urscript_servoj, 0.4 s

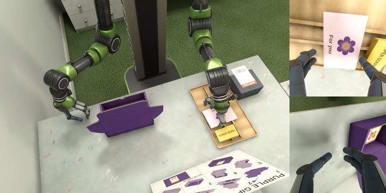R joints 47 3 110 1 -89 -125, 428 -481 71, 38 39 -84, 0 91 42, 28, tips 0 -24 145, 12 21 146, -12 22 147. L joints -13 14 91 -11 -67 -164, 603 118 36, -1 0 -100, 100 4 -1, 108, tips 0 63 145, 12 -62 147, -12 -62 146. Torso joints 602. Base. Camera 902 -245 974, -47 7 -88, 30 95 -8
servoj([0.8225, 0.0468, 1.9247, 0.0169, -1.5569, -2.1749]) # right
rq_move(198) # right
set_thumb([0.000, -0.024, 0.145]) # right
set_index([0.012, 0.021, 0.146]) # right
set_middle([-0.012, 0.022, 0.147]) # right
servoj([-0.2294, 0.2389, 1.5960, -0.1858, -1.1732, -2.8614]) # left
rq_move(36) # left
set_thumb([0.000, 0.063, 0.145]) # left
set_index([0.012, -0.062, 0.147]) # left
set_middle([-0.012, -0.062, 0.146]) # left
set_torso([0.602])
set_base([0.000, 0.000, 0.0000])

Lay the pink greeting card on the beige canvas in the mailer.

set_thumb([0.000, -0.023, 0.145]) # right
set_index([0.012, 0.022, 0.146]) # right
servoj([-0.2273, 0.2495, 1.5666, -0.1861, -1.1528, -2.8589]) # left
set_middle([-0.012, -0.061, 0.146]) # left
set_base([0.000, 0.000, 0.0001])
